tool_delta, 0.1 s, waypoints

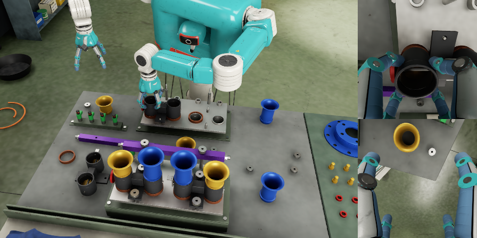R -349 696 1073, -1 100 0, -82 0 58, 126, tips 0 -73 123, 72 0 123, 0 72 123, -72 0 123. L -104 804 937, 2 100 0, 78 -1 63, 48, tips 0 30 122, 33 0 122, 0 -31 122, -29 0 122. Base. Camera 916, 0 69 72, 100 0 0

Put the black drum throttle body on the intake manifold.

R500499500500500501500t500500500i500500500m500500500r500500500 L499501500500501501485t500468482i454499469m502545469r542499472 B499500500
